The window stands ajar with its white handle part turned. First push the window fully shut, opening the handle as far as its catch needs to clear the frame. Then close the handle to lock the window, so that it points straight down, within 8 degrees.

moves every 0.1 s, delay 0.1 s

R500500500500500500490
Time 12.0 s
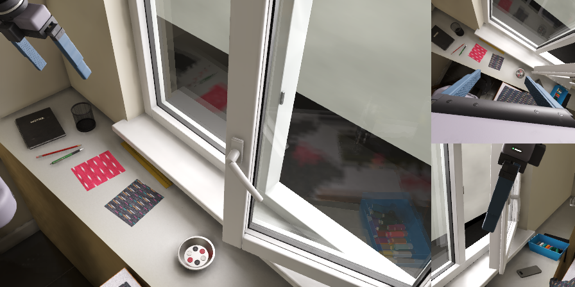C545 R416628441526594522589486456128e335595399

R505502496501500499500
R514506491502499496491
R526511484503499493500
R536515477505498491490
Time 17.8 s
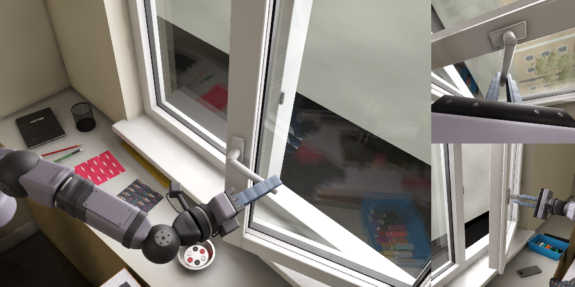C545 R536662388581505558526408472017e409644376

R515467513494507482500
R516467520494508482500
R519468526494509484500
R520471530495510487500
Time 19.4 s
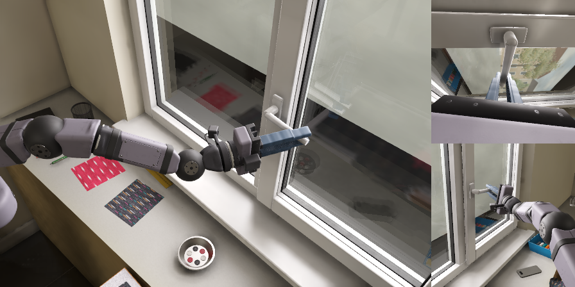C545 R557654417596492528496401484017e414643400

R505477503499501494500
R506477505
R507477506
hold
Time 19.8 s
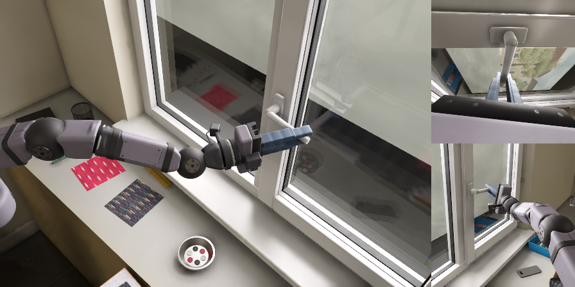C545 R558654418596492526496401484017e415645401

hold
R507486506502500497500
R506495506505500500500
R504508507509500505500
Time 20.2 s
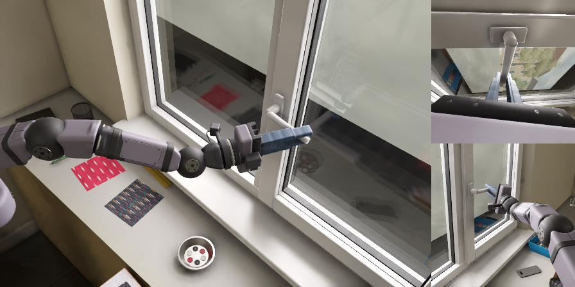C545 R558654418596491526496402483017e415645402

R501520509514500510500
R498533512517500515500
R494544515517500519500
R492544517516499520500
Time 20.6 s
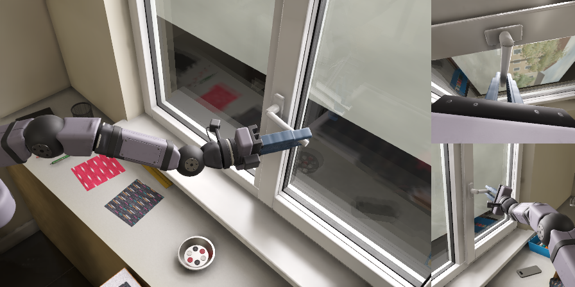C545 R557658418597496524504406467018e415644403

R490537519516498519500
R488535521515498519500
R487532522514498518500
R485530524514498517500
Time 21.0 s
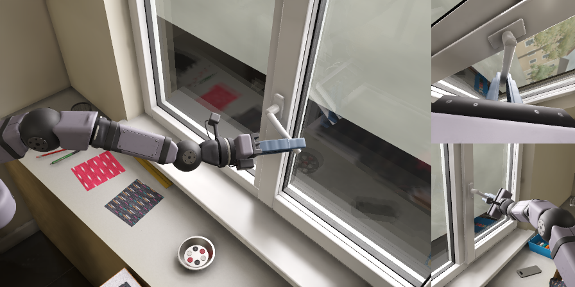C545 R555666421596511525523419447017e413640404

R484527525514498517500
R482525526513498516500
R481522527513498516500
R480519528513498516500
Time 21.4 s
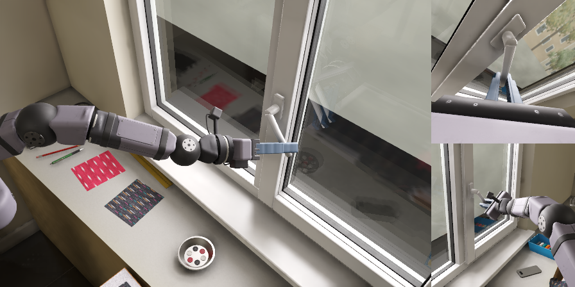C545 R551673425592525529538439431017e411636404

R479517529513497515500
R478514530513497515500
R477512531514497515500
R477509531514497515500
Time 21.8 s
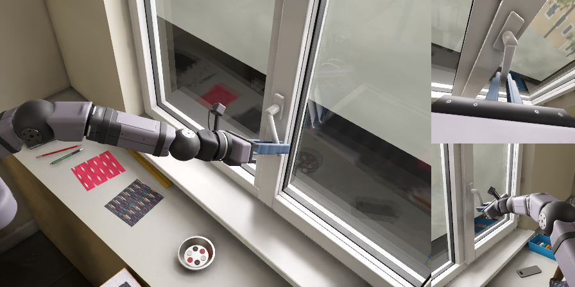C545 R547677429586537535548462421017e410634404

R477506532514497514500
R477504531512496513500
R479502529511496511500
R480500527509496509500
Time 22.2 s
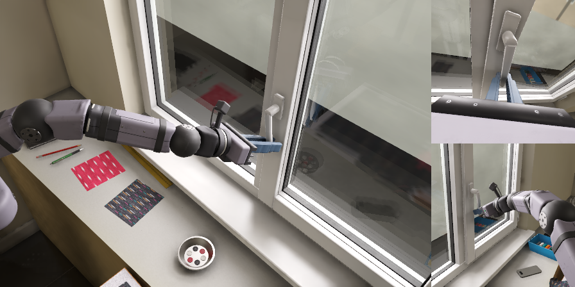C545 R542679434579544542552486416017e410634404

R482499526507496507500
R484498524505496505500
R485497523504496503500
hold
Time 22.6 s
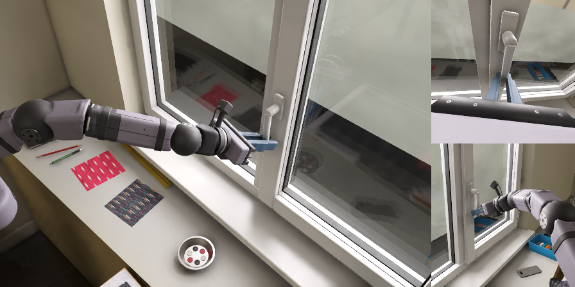C545 R540679436576547546553498415017e410634404

hold
hold
R491497514
R495501508501496501540
R497500504501497501540
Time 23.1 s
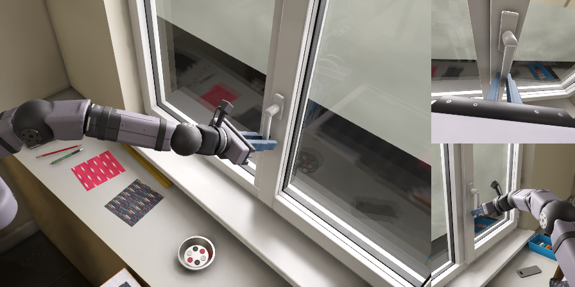C545 R540679436575547547553499415017e410634404

R499498496501499500537
R496496490
R489493488
R479485486
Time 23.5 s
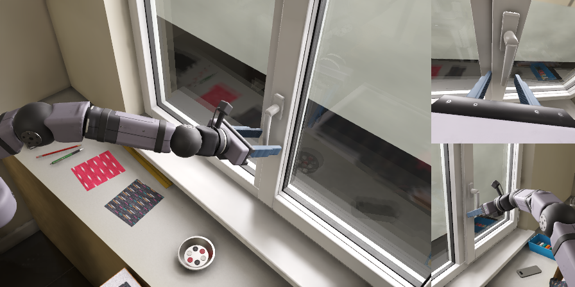C545 R538679436573547549556501417066e411635402

R471481483
R468479478
R468479478
R472482481
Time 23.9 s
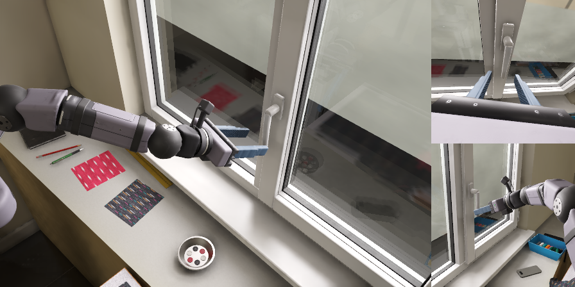C545 R527671428574547549555500417066e401621399

R478487486
R488493492
hold
hold
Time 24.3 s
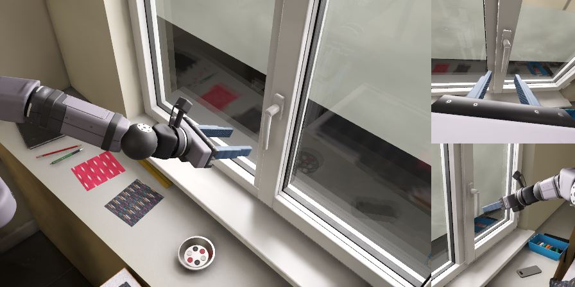C545 R518665422573547549556500417066e393613397

hold
hold
hold
hold
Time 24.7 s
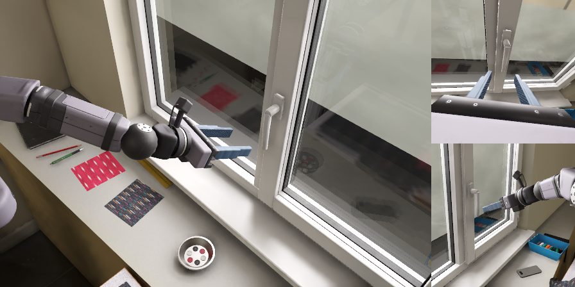C545 R518665422573547549556500417066e393613397

R500500500
hold
hold
hold
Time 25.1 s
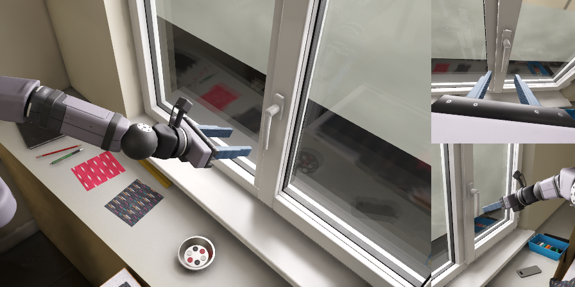C545 R518665422573547549556500417066e393613397

hold
hold
hold
hold
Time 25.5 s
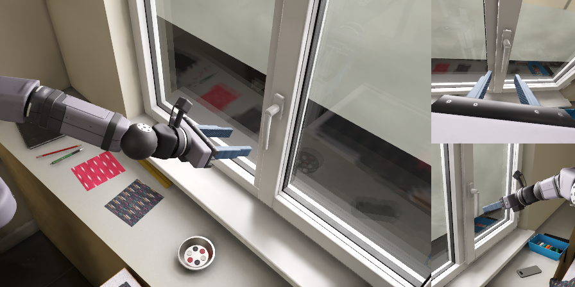C545 R518665422573547549556500417066e393613397

done
